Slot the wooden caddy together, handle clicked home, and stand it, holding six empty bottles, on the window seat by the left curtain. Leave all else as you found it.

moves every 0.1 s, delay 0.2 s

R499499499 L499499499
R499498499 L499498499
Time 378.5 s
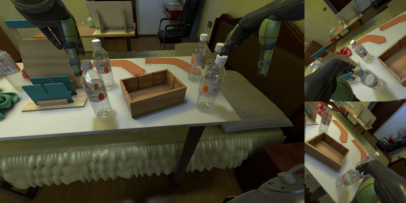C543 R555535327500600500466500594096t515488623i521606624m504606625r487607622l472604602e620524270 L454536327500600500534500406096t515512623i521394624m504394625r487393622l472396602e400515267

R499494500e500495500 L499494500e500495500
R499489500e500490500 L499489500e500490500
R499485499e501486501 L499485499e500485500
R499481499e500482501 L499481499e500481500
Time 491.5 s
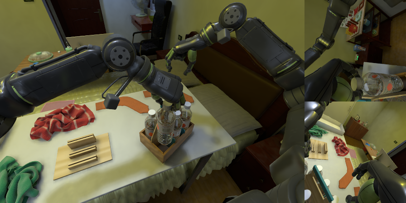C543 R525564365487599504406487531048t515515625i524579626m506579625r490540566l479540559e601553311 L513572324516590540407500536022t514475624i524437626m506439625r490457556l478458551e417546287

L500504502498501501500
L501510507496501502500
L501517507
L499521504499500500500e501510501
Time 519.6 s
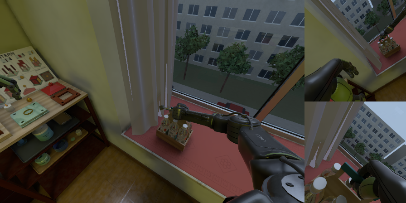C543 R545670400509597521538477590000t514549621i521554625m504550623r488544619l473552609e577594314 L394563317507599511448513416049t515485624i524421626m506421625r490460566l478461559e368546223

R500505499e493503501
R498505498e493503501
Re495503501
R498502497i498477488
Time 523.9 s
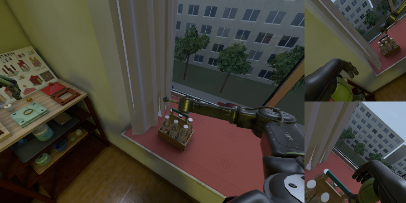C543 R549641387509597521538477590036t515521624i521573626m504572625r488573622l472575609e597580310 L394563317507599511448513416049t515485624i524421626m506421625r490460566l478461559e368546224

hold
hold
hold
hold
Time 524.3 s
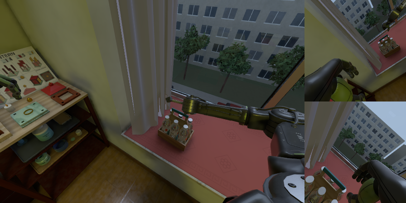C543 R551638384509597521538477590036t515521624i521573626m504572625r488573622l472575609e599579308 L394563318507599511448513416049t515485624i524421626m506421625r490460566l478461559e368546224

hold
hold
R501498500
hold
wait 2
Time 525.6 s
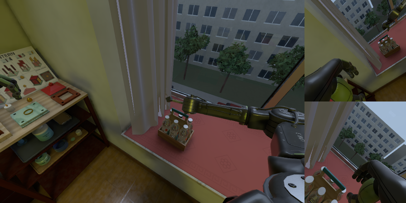C543 R551638384509597521538477590036t515521624i521573626m504572625r488573622l472575609e599579308 L394563318507599511448513416049t515485624i524421626m506421625r490460566l478461559e368546224

done
